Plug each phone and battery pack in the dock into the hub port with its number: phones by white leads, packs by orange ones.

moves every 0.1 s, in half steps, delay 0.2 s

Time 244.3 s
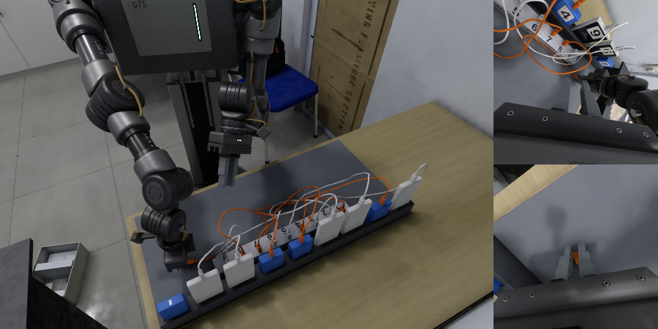C548 R446689337500600500481500598011e418595389 L477643366485574435441440445019e492661452

R504444509513498483500 L454522482475498494500
R504456513520498478500 L452522480473506497500
R505466515524498475500 L456526481478514500500e658454438
R507470515522498476500 L456524481482520503500e654426416
R507474517522498476500 L458524483489524504500e625414413
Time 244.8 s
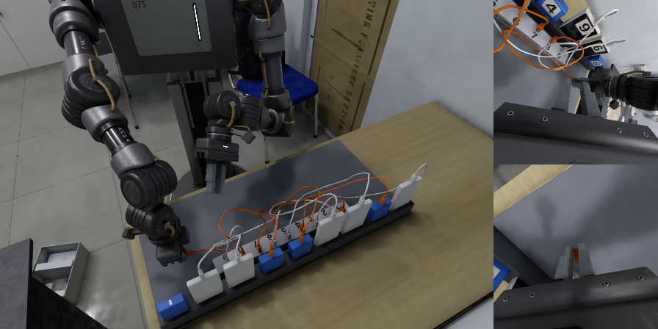C548 R447679339512599510479493598011e409588383 L468646363489563423439434455019e515660448

R505478515517498481500 L458510483497520505500e506486479
R502484512514498485500 L478516488507512505500e381572572
R502488512512498488500 L491522494513504504500e308600609
R502488512512500488500 L501522494513502502500e302564586
R506488513514500485500 L497524492514500502500
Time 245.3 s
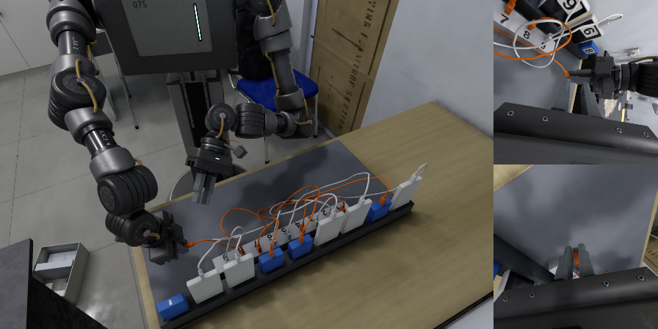C548 R448674342527593525475482595011e403586381 L461651359476559423436431467019e527654439

R509486517519498478500 L490532488520492500500
R510484521524498473500 L487534482524484498500
R510484523525498471500 L490528479522480496500
R512486522527498469500 L493524485516482497500
R514488522527498469500 L497514492
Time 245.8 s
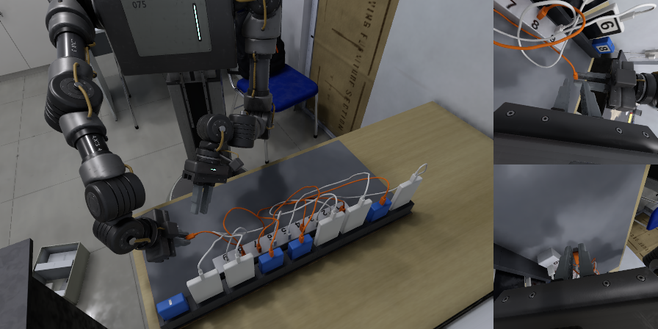C548 R450671346542582538471472592011e401588380 L459658356480571432439437453019e497661448

R511492518525498471500 L499506496
R513494514521498478500 L497504494500500500500
R510496510513498483500 L496510491
L496516487
L497520484
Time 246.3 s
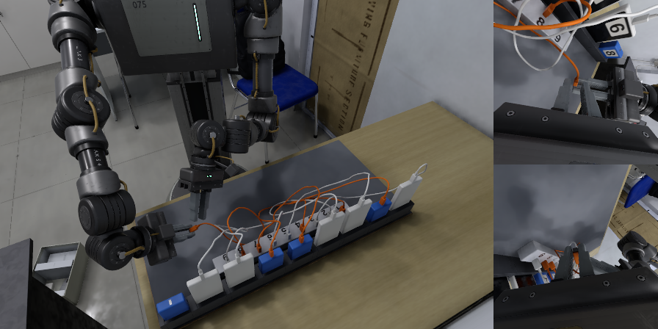C548 R453668351557562554461463584011e400597382 L458660353485574434441440446019e501659441

R500500502502500500500 L497518484
L498512488
hold
hold
hold
